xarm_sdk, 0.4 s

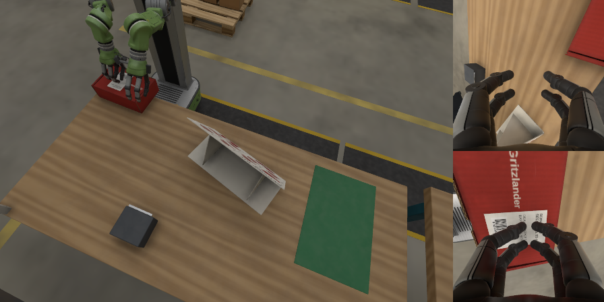R 524 117 915, 21 -1 -98, 98 -4 21, 7, tips 18 -10 147, 18 13 146, -18 10 147, -18 -9 147. L 631 327 997, 50 -3 -87, -85 -22 -48, 48, tips 19 32 147, 18 -32 147, -18 -32 147, -18 32 147. Base. Camera 1092 861 1716, -44 -12 -89, -35 94 4
right.set_servo_cartesian([524.2, 117.0, 915.2, 168.0, 0.3, 87.5])
right.set_gripper_position(48)
right.move_thumb(18.4, -10.2, 146.6)
right.move_index(18.4, 12.9, 146.5)
right.move_middle(-18.4, 10.4, 147.0)
right.move_ring(-18.4, -9.2, 147.1)
left.set_servo_cartesian([630.9, 326.6, 996.6, -150.8, -7.5, -79.9])
left.set_gripper_position(326)
left.move_thumb(18.6, 32.0, 146.7)
left.move_index(18.4, -32.4, 147.0)
left.move_middle(-18.4, -32.2, 146.6)
left.move_ring(-18.4, 31.7, 146.8)
base.move(0.0, 0.0, 0.0)

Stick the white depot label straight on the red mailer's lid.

right.set_servo_cartesian([523.9, 116.2, 894.2, 168.1, 0.3, 87.4])
right.set_gripper_position(0)
right.move_thumb(18.4, -4.1, 146.6)
right.move_index(18.4, 5.6, 146.5)
right.move_middle(-18.4, 4.4, 147.0)
right.move_ring(-18.4, -4.9, 147.0)
left.set_servo_cartesian([631.2, 326.7, 996.4, -150.8, -7.5, -79.9])
left.set_gripper_position(325)
left.move_thumb(18.6, 32.4, 147.0)
left.move_index(18.4, -31.9, 147.1)
left.move_ring(-18.4, 32.0, 146.8)
base.move(0.2, 0.1, 0.0)
